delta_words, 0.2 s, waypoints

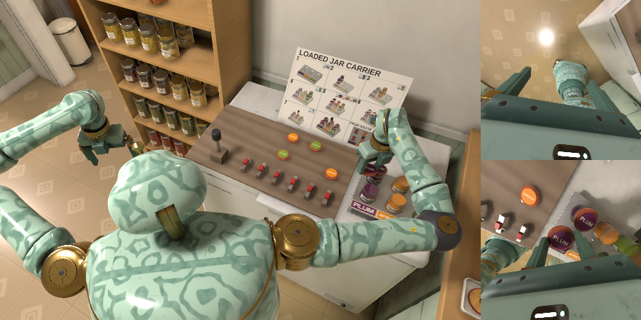R 375 827 573, 1 100 1, 96 -1 28, 50. L -398 720 552, 0 100 0, 99 0 10, 110. Base. Camera 968, -3 80 60, 100 4 0

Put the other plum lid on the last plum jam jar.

R right 10 down 5 near 37 tipnear 1 close 12 L right 0 tipaway 0 B500500500
